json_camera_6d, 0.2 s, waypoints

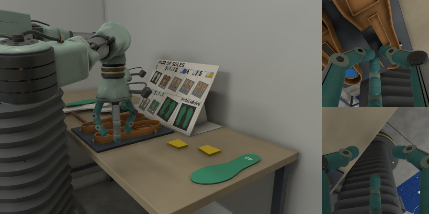R -120 68 710, 0 97 25, -74 17 -65, 56, tips 0 -36 147, 31 18 147, -31 18 147. L -148 -5 1001, 7 98 18, 63 9 -77, 7, tips 0 16 147, 6 -6 145, -8 -6 145. Base. Camera 1176, -1 -97 -26
{"right": {"position": [-0.120, 0.068, 0.710], "rotation": [0.677, 0.185, -0.713, -0.736, 0.172, -0.655], "gripper": 0.056, "thumb": [0.000, -0.036, 0.147], "index": [0.031, 0.018, 0.147], "middle": [-0.031, 0.018, 0.147]}, "left": {"position": [-0.148, -0.005, 1.001], "rotation": [0.775, -0.170, 0.608, 0.628, 0.095, -0.773], "gripper": 0.007, "thumb": [0.000, 0.016, 0.147], "index": [0.006, -0.006, 0.145], "middle": [-0.008, -0.006, 0.145]}, "base": [0.000, 0.000, 0.000]}

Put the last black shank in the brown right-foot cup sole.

{"right": {"position": [-0.121, 0.068, 0.710], "rotation": [0.677, 0.185, -0.713, -0.736, 0.172, -0.654], "gripper": 0.056, "thumb": [0.000, -0.036, 0.147], "index": [0.031, 0.018, 0.146], "middle": [-0.031, 0.017, 0.147]}, "left": {"position": [-0.145, 0.053, 1.005], "rotation": [0.804, -0.162, 0.573, 0.590, 0.091, -0.802], "gripper": 0.000, "thumb": [0.000, 0.012, 0.145], "index": [0.004, -0.002, 0.143], "middle": [-0.006, -0.004, 0.144]}, "base": [0.000, 0.000, 0.000]}
